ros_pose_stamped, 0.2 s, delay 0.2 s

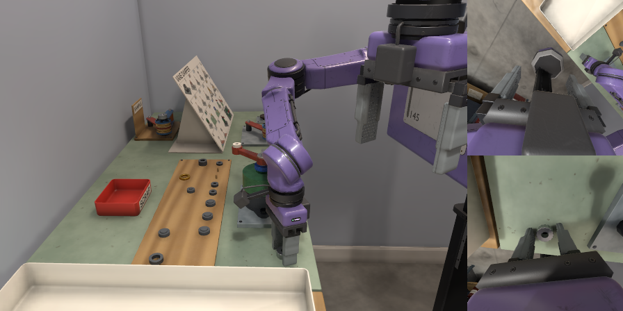R 440 42 4, 0 0 -100, 14 -99 0, 45. L 374 282 333, 0 0 -100, 38 -92 0, 94. Base. Camera 616 648 500, -11 -91 -41, -99 14 -3
right_pose: {position: {x: 0.4403, y: 0.0421, z: 0.0040}, orientation: {x: 0.997, y: 0.072, z: 0.000, w: 0.000}}
right_gripper: {position: 0.0447}
left_pose: {position: {x: 0.3740, y: 0.2821, z: 0.3326}, orientation: {x: -0.981, y: -0.195, z: 0.000, w: 0.002}}
left_gripper: {position: 0.0940}
base: {forward: 0.0000, left: 0.0000, turn_left: 0.000}

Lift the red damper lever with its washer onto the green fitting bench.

right_pose: {position: {x: 0.4407, y: 0.0280, z: 0.0745}, orientation: {x: 1.000, y: 0.028, z: -0.001, w: 0.001}}
left_pose: {position: {x: 0.3742, y: 0.2822, z: 0.3325}, orientation: {x: -0.981, y: -0.195, z: 0.000, w: 0.002}}
